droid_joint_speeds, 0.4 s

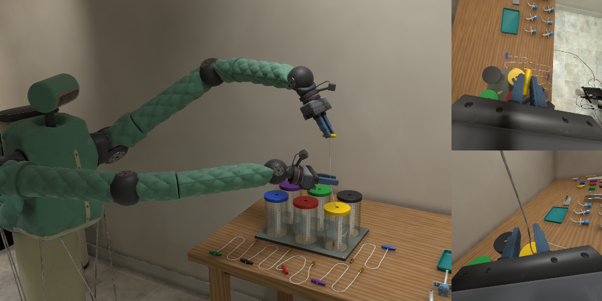R joints 91 -21 -87 35 -118 16 27, 1014 538 257, 64 74 -22, 76 -66 0, 26. L joints -42 140 40 67 -63 60 19, 1001 523 427, 54 4 -84, 9 -100 0, 13. Torso joints 543. Camera 1931 -906 922, -67 67 -31, 72 70 -4

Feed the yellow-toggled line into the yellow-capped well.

[0.00, 0.00, 0.00, 0.01, -0.01, 0.00, 0.01, 0.76, 0.00, 0.00, 0.00, 0.00, 0.00, 0.00, 0.00, 1.00, 0.000]
